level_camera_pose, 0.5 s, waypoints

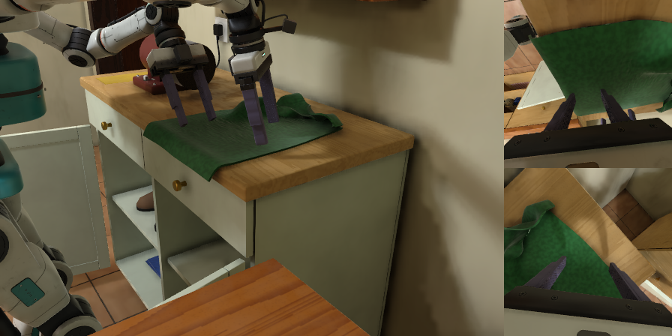R 34 319 917, 23 97 2, -24 8 -97, 106. L -122 324 996, 33 82 -46, 82 -1 57, 62. Camera 1226, 0 41 91, 100 -1 0
R509580479523597502476508403106 L469581499533582454582499557062

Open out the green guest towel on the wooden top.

R513579483536593506508504400102 L471585494536579450582499557062
